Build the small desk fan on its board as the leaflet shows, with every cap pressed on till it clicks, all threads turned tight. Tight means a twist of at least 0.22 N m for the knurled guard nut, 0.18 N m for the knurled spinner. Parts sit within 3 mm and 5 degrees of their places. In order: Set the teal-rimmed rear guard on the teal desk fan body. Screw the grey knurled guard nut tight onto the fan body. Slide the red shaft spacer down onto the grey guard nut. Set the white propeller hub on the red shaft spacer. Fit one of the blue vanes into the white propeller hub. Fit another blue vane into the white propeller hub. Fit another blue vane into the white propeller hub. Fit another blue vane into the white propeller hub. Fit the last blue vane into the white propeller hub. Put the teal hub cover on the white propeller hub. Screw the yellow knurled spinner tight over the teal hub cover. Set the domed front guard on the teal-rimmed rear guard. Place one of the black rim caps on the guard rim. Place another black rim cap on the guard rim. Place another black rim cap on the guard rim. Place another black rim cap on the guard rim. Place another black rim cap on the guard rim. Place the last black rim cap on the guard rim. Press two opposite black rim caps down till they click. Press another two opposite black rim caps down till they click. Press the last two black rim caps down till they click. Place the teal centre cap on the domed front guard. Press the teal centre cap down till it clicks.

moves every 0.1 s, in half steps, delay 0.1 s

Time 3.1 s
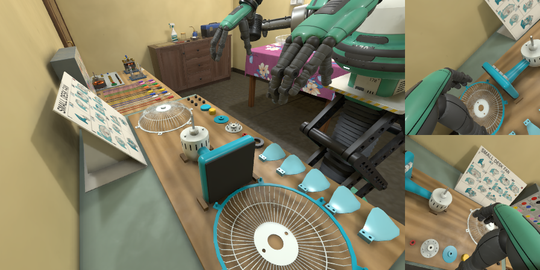C535 R521533412500600501406501467096t515488623i521606624m504606625r487607622l472604602e553523495 L540530330499600500595501532096t515512623i521394624m504394625r487393622l472396602e622521289

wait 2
R503500497499500498500
R508504494495500495500
R511506491492502492500e502498507
R516508488487502486500e504494507
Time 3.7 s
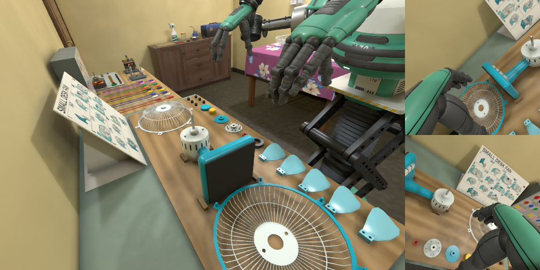C535 R522533411502600500406502467096t515488623i521606624m504606625r487607622l472604602e553524495 L540530330499600500595501532096t515512623i521394624m504394625r487393622l472396602e622521289

R521508483484502481500e504492507
R528508481481504478500e507494512
R533508478478506473500e507492512
R538506475475508468500e507492512
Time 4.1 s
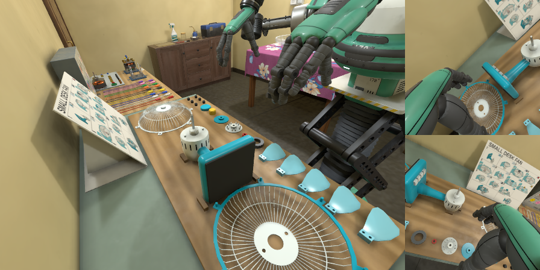C535 R526535407514598489406510468096t515488623i521606624m504606625r487607622l472604602e554523496 L540530330499600500595501532096t515512623i521394624m504394625r487393622l472396602e622521289

R543504472473512462500e508492515
R548500470471516455500e510492517
R550494470469518448500e512490518
R552488471468522443500e513492520 L502500501
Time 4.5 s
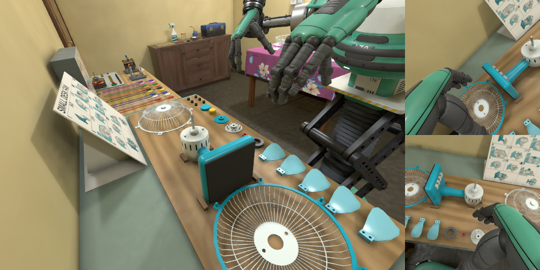C535 R536535401537588469408529473096t515488623i521606624m504606625r487607622l472604602e555521499 L540530330499600500595501532096t515512623i521394624m504394625r487393622l472396602e622520289

R552476471465526437500e515488521
R549466472468530429500e515490521
R541454472468534421500e516490523 L500498500
R532442474467540414500e518490524
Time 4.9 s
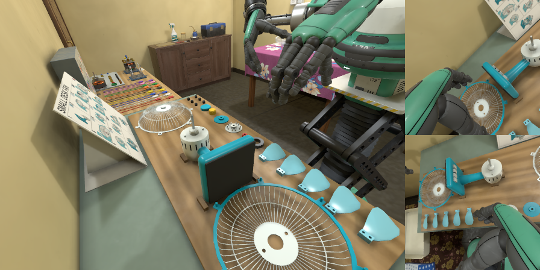C535 R549529392563549440428566478096t515488623i521606624m504606625r487607622l472604602e558519504 L540530330499600500595501532096t515512623i521394624m504394625r487393622l472396602e622521289

R518434478470544407500e520490524
R504426485472546399500e522494527
R486420492471546393500e524492527
R465422499473548385500e526494528
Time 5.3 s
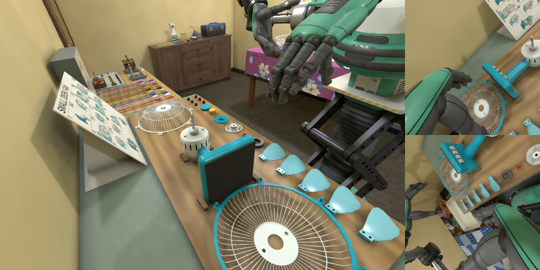C535 R552512387553492415477595477096t515488623i521606624m504606625r487607622l472604602e562517509 L540530330499600500595501532096t515512623i521394624m504394625r487393622l472396602e622520289

R442422507475548379500e526490526
R424432519474548375500e528494526
R409444531473548370500e530494527
R397460542472546366500e532496527
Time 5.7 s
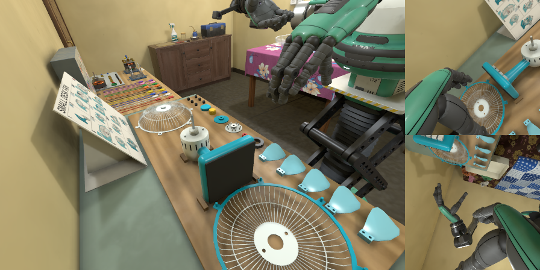C535 R537496389495453412545578456096t515488623i521606624m504606625r487607622l472604602e568515514 L540530330499600500595501532096t515512623i521394624m504394625r487393622l472396602e622521289

R386476554468544367500e531496525
R381494565463542370500e529498522
R378512576461544375500e528500520
R379526585461544384500e524500517
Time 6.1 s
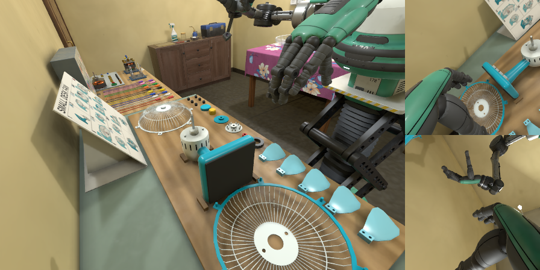C535 R511492401431473433568504427096t515488623i521606624m504606625r487607622l472604602e574514519 L540530330499600500595501532096t515512623i521394624m504394625r487393622l472396602e622521289

R386540591464546397500e521500514
R393554595469546409500e520502512
R401564597477546419500
R413572597484544429500e511498505
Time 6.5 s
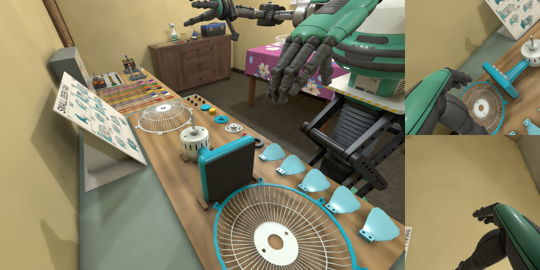C535 R487504421410520461524449418096t515488623i521606624m504606625r487607622l472604602e578514522 L540530330499600500595501532096t515512623i521394624m504394625r487393622l472396602e622521289

R431574593494540438500e507500504
R447582587503532443500e504502501
R462580579506524448500e500502500
R480576565507516450500
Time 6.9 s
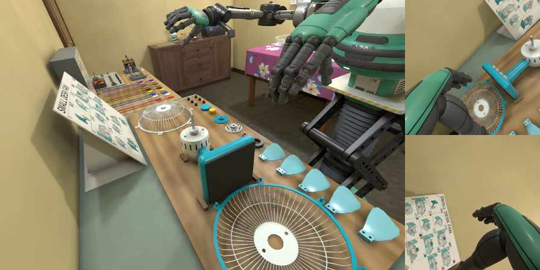C535 R474521440420557483478445419096t515488623i521606624m504606625r487607622l472604602e580514523 L540530330499600500595501532096t515512623i521394624m504394625r487393622l472396602e622521289

R496570553507508452500
R507560541504500455500
R518550532501494459500
R525540523498490462500
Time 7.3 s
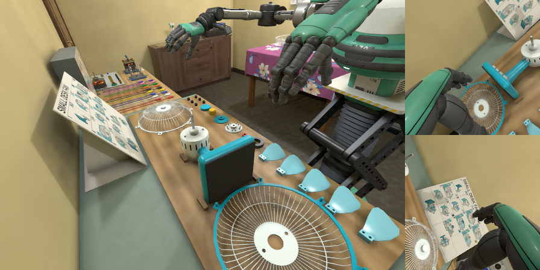C535 R474536450443581488459459419096t515488623i521606624m504606625r487607622l472604602e579515523 L540530330499600500595501532096t515512623i521394624m504394625r487393622l472396602e622521289

R529530516495486465500
R530522510494484469500
R531514507492482475500
R531506502489482478500
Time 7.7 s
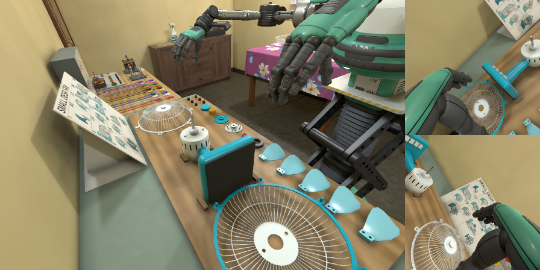C535 R480542453462591481458465416096t515488623i521606624m504606625r487607622l472604602e579515522 L540530330499600500595501532096t515512623i521394624m504394625r487393622l472396602e622521289

R529498502488482482500
R527494501488484484500
R523492500489484489500
R519492499488486491500
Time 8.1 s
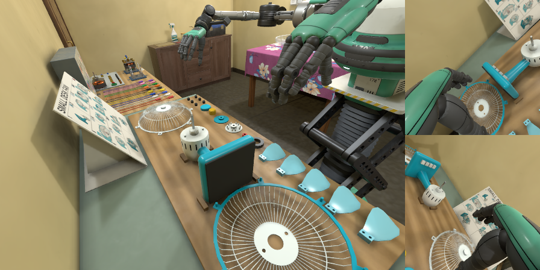C535 R487543453479593469465463414096t515488623i521606624m504606625r487607622l472604602e579515522 L540530330499600500595501532096t515512623i521394624m504394625r487393622l472396602e622521289

R517490498489488493500
R513492499491490495500
R508492500495494496500
R506496500497496497500
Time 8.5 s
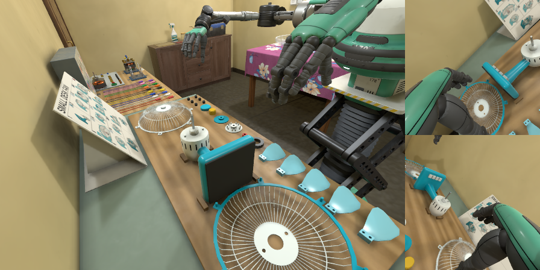C535 R490541453485591462470459414096t515488623i521606624m504606625r487607622l472604602e579515522 L540530330499600500595501532096t515512623i521394624m504394625r487393622l472396602e622521289

hold
R502500501
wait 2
B502497504
B510487515
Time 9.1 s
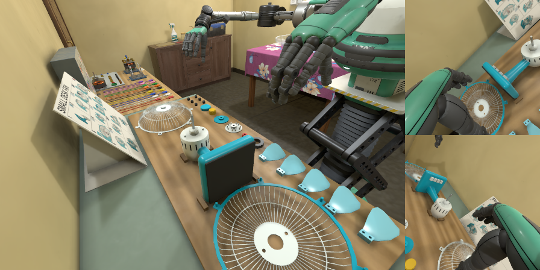C535 R491540453487591460471458414096t515488623i521606624m504606625r487607622l472604602e579515522 L540530330499600500595501532096t515512623i521394624m504394625r487393622l472396602e622521289

B520474530
B528463542
B531460547
B529462544
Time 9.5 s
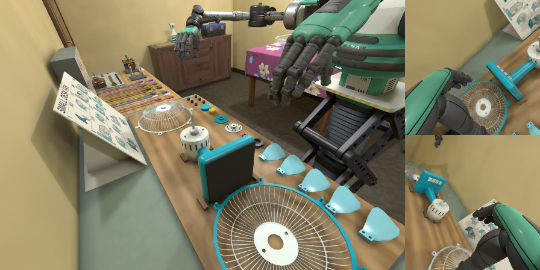C535 R480540447489591460478458412096t515488623i521606624m504606625r487607622l472604602e561515523 L538530328499600500592501539096t515512623i521394624m504394625r487393622l472396602e622521294

B522471534
B512485518
hold
hold
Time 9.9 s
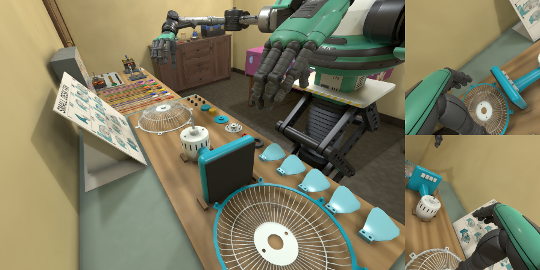C535 R462542440494591458486458410096t515488623i521606624m504606625r487607622l472604602e537515523 L530531328500600499588500548096t515512623i521394624m504394625r487393622l472396602e620521300

hold
hold
hold
hold
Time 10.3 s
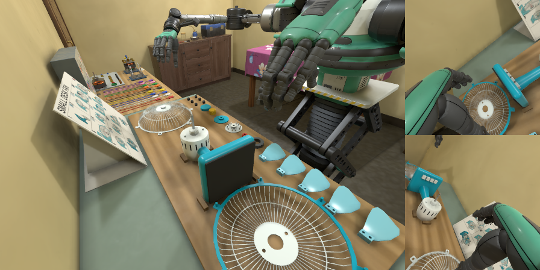C535 R464540439493591459486458410096t515488623i521606624m504606625r487607622l472604602e538515522 L533530327499600500588501548096t515512623i521394624m504394625r487393622l472396602e620521300

hold
hold
hold
hold
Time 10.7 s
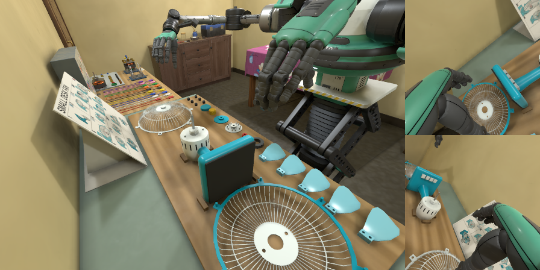C535 R463540439494591459486458410096t515488623i521606624m504606625r487607622l472604602e538515523 L532530327499600500588501548096t515512623i521394624m504394625r487393622l472396602e620521300

hold
Lr500504501
Li501500500m501500500r500524499l501512505
Li502500500m502500500r501558481l504543504
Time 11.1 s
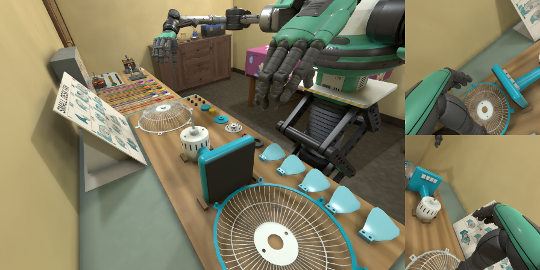C535 R463541439494591458486458410096t515488623i521606624m504606625r487607622l472604602e538515523 L532530327499600500588501548096t515512623i521394624m504394625r488394622l472396602e620521300

Li502500500r502559455l507562480
Lr503536450l505549456
Lr501510469l503521458
Lr501501490l500501477
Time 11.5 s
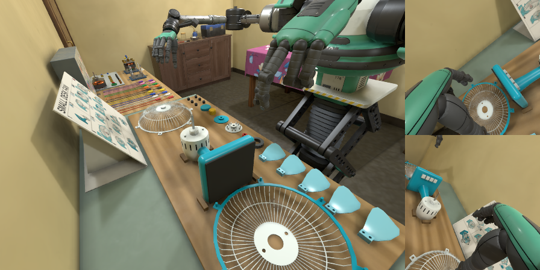C535 R463540439494591459486458410096t515488623i521606624m504606625r487607622l472604602e538515523 L532530327499600500588501548096t515512623i523395624m506394625r489457590l478453595e620521300

Lr500500498l501499495
Lr500500498l501500498
Lr500499496l500500498e486528507
Ll500500498e471552515
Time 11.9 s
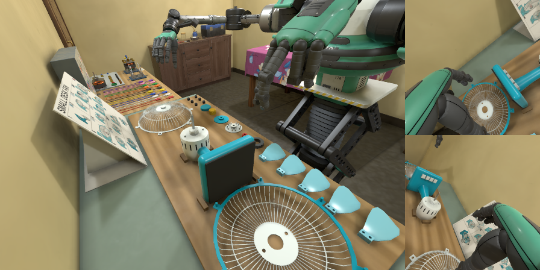C535 R463540439494591459486458410096t515488623i521606624m504606625r487607622l472604602e538515523 L532530327499600500588501548096t515512623i523394624m506394625r490460570l479462562e620521300

Lr500500498e466564521
Lr500500499l500500499e463562527
Le461560531
L501500503e461558537
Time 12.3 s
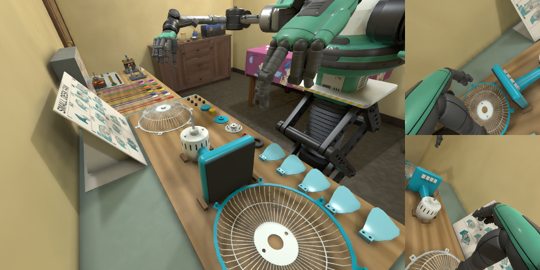C535 R463540439494591459486458410096t515488623i521606624m504606625r487607622l472604602e538515523 L532530327499600500588501548096t515512623i523394624m506394625r490460567l479461560e614532304

Le464548534
hold
hold
hold
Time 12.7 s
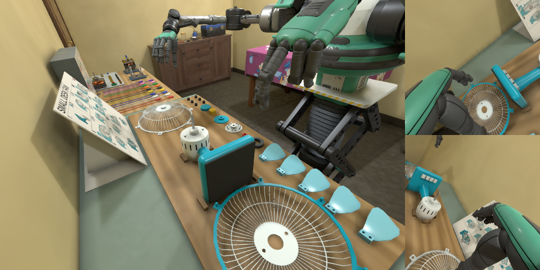C535 R463541439494591459486458410096t515488623i521606624m504606625r487607622l472604602e538515523 L532530327499600500588500548096t515512623i523394624m506394625r490460566l479461560e608542310

hold
hold
R502520496 L513520486498506504500t500495501i500509501m500506500
R502540492 L529544472496512509500t500489501i500514501m500511500e578528479
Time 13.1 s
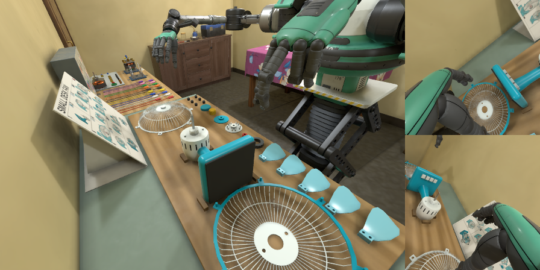C535 R463540439494591458486458410096t515488623i521606624m504606625r487607622l472604602e538515523 L532530327499600500588501548096t515512623i523394624m506394625r490460566l479461560e608541310

R502548490 L546572453494520513500t500489501i501514500m500512500
R502538490 L557584445494524517500t500487500i501511500m500512500
R503526495 L559586446494526517500t500488500i500512500m500512500
L554578450495524515500t500488500i500513500m500512500
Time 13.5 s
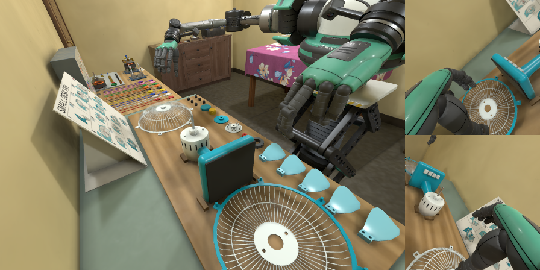C535 R463550437494591459486458410096t515488623i521606624m504606625r487607622l472604602e537517522 L541545317489599496593512535071t515497624i524413625m506409625r490460566l479461560e631549306

L548574454496522514500t500488500i500512500m500512500e636512526
L545572457498522514500t500489500i500510500m500512500e607540550
L545574455498520514500t500490500i500505500m500511500e585558569
L550586450497522516500t500492500i500504500m500505500e577556576
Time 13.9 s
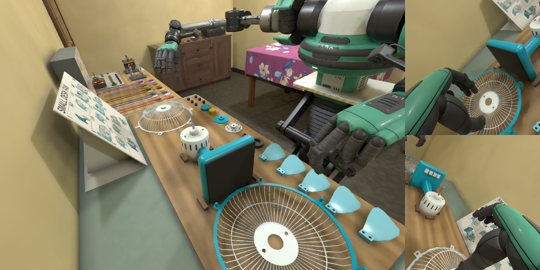C535 R463550437494591458486458410096t515488623i521606624m504606625r487607622l472604602e538517522 L550560308477597496596523518041t515483624i524428625m506425625r490460566l479461560e659553311

R500498500 L553596443498524519500t500497500m500503500e573542576
L546592449499524517500t500501500i500501500e552532564
L533574462498520514500t500493498i499505499m500506498r500500499l500499499e528522544
L516546479498512508500t500499500i500501500m501500500r500500499l500499500
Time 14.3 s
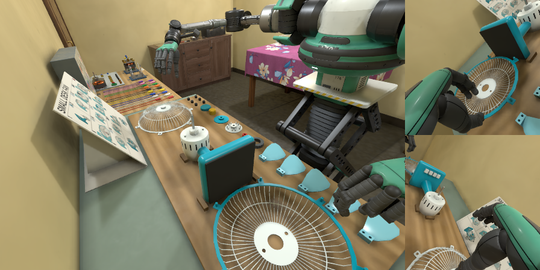C535 R464550437494591458486458410096t515488623i521606624m504606625r487607622l472604602e538517522 L559578297465594500594535503034t515478624i524430625m506430625r490460566l479461559e673563326

R499502502500498500500 Li500498500r499500500
Lt500502501i500497501m500498501r500500501
R500500500 L499500502
Ll501501500
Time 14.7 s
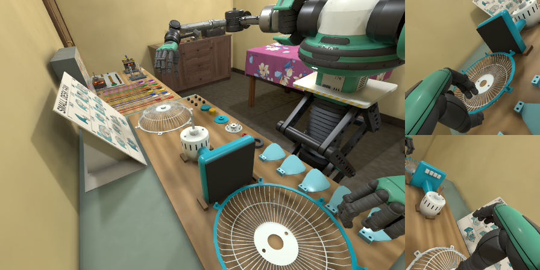C535 R463550437494591458487458410096t515488623i521606624m504606625r487607622l472604602e537517522 L560582295463593501593537499032t515477624i523430626m506430625r490460566l478460559e674565329

hold
L498504499
L491516500
L485530499
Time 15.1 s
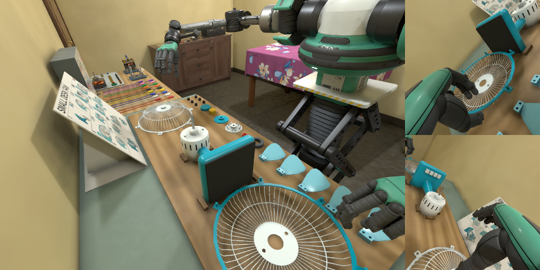C535 R463550437494591458487458410096t515488623i521606624m504606625r487607622l472604602e537517522 L560582295463593500593537499032t515477625i523430626m506430625r490460566l479461559e674565329

L481542502
L482546500
L485538499
L489528499
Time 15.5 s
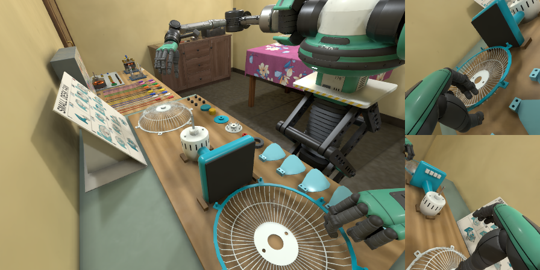C535 R463550437494591458487458410096t515488623i521606624m504606625r487607622l472604602e537517522 L556591295463593501593537499032t515477625i523430626m506430625r490460566l479461559e672567329

L493514501
L497504501
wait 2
Lt500495500i500506500m500504500
L500502500t500494500i500507500m500505500
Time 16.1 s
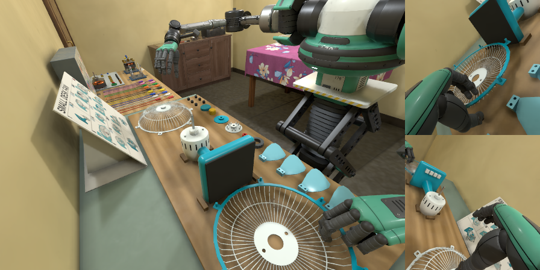C535 R463550437494591458487458410096t515488623i521606624m504606625r487607622l472604602e537517522 L555594295463593500593537499032t515477625i523430626m506430625r490460566l479461559e670568329

Li500507500m500505500
Lt500495500i500507499m500505500
Lt500496500i500507499m500505500
Lt500496500i500506500m500505500
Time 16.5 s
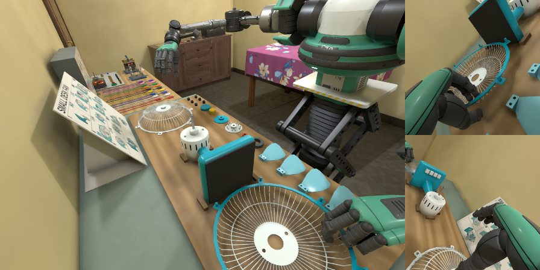C535 R463550437494591458487458410096t515488623i521606624m504606625r487607622l472604602e537517522 L555594295463593500593537499018t515470625i523438626m506436625r490460566l479461559e670568329

Lt500495500i500505500m500505500
Lt500495500i500505500m500505500
Lt500495500i500503500m500505500
L502496501499500502500t500495500i500500499m500505500
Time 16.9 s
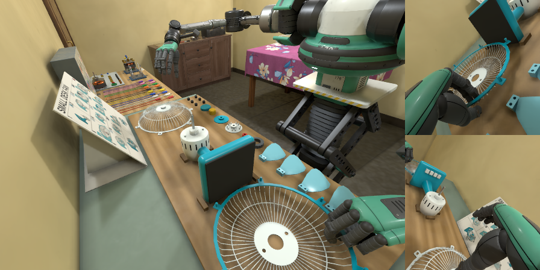C535 R463550437494591458487458410096t515488623i521606624m504606625r487607622l472604602e537517522 L555594295463593500593537499008t515465625i524444626m506442626r490460566l479461559e670568329

L504480502500500509500t500499499i500501499m500501499
L504460500500500518500t501484494i498509497m500507496r500500498l500499499
L503440499499500526500t503469485i496516494m499514492r500500497l500500498
L504430500500500529500t505461477i495522490m498519489r500500497l501500497
